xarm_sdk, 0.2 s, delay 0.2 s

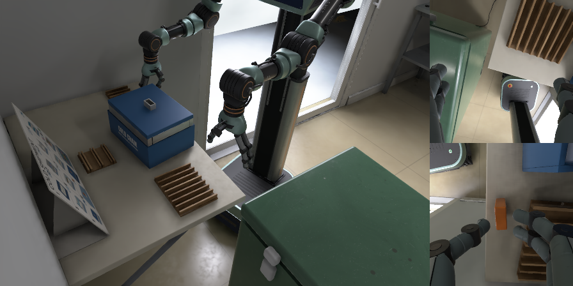R 441 -357 922, 0 0 -100, 99 -13 0, 28, tips 0 -23 145, 12 22 147, -12 22 146. L 656 238 1086, 0 0 -100, 0 -100 0, 126, tips 0 75 145, 12 -74 147, -12 -74 147. Base. Camera 1313 683 1806, -60 -46 -66, -65 76 7
right.set_servo_cartesian([441.2, -357.1, 922.4, 179.9, 0.0, 82.4])
right.set_gripper_position(186)
right.move_thumb(0.0, -22.8, 145.1)
right.move_index(11.5, 22.0, 146.7)
right.move_middle(-11.5, 22.0, 146.5)
left.set_servo_cartesian([656.2, 237.6, 1086.2, -179.9, 0.1, 0.0])
left.set_gripper_position(850)
left.move_thumb(0.0, 75.1, 145.5)
left.move_index(11.5, -74.1, 146.5)
left.move_middle(-11.5, -74.1, 146.5)
base.move(0.0, 0.0, 0.0)

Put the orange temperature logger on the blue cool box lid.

right.set_servo_cartesian([441.4, -357.7, 895.6, 179.8, 0.1, 82.4])
right.set_gripper_position(140)
right.move_thumb(0.0, -19.2, 145.1)
right.move_index(11.5, 17.0, 146.7)
right.move_middle(-11.5, 17.5, 146.5)
left.set_servo_cartesian([656.3, 237.6, 1086.2, -179.9, 0.1, 0.0])
base.move(-0.1, 0.0, 0.0)
